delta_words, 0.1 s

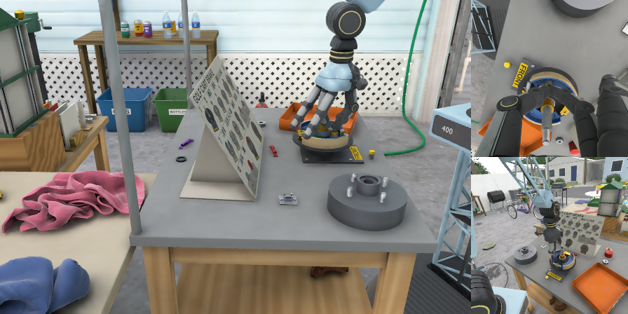R 271 435 1087, 0 100 1, -93 0 -37, 0, tips 0 -10 174, 30 104 173, 0 6 177, -30 111 168. Base. Camera 555, 0 44 90, 100 1 0

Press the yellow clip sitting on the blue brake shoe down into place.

R right 1 up 2 away 1 tipaway 0 open 16t500484502i500520484m500517501r500512490
